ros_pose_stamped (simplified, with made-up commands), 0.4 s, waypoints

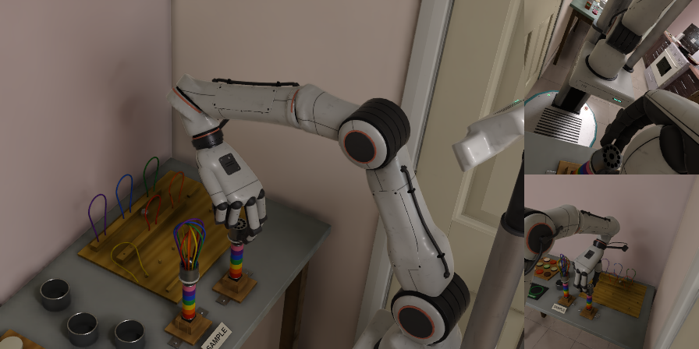R 497 -30 180, 0 -1 -100, -94 33 0, 31, tips 20 39 176, 34 92 178, 9 92 178, -14 61 80, -31 60 72. Base. Camera -148 1135 1395, 36 -69 -63, -86 -50 6
pose: {position: {x: 0.4969, y: -0.0296, z: 0.1797}, orientation: {x: 0.579, y: -0.815, z: 0.002, w: 0.003}}
gripper: {position: 0.0314}
thumb: {thumb_x: 0.0205, thumb_y: 0.0393, thumb_z: 0.1765}
index: {index_x: 0.0339, index_y: 0.0917, index_z: 0.1780}
middle: {middle_x: 0.0090, middle_y: 0.0923, middle_z: 0.1782}
ring: {ring_x: -0.0140, ring_y: 0.0610, ring_z: 0.0796}
little: {little_x: -0.0311, little_y: 0.0596, little_z: 0.0723}
base: {forward: 0.0000, left: 0.0000, turn_left: 0.000}

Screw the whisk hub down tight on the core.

pose: {position: {x: 0.4966, y: -0.0289, z: 0.1799}, orientation: {x: 0.575, y: -0.818, z: -0.002, w: 0.000}}
gripper: {position: 0.0389}
thumb: {thumb_x: 0.0216, thumb_y: 0.0354, thumb_z: 0.1764}
index: {index_x: 0.0339, index_y: 0.0970, index_z: 0.1779}
middle: {middle_x: 0.0090, middle_y: 0.0965, middle_z: 0.1781}
ring: {ring_x: -0.0142, ring_y: 0.0614, ring_z: 0.0793}
little: {little_x: -0.0305, little_y: 0.0596, little_z: 0.0723}
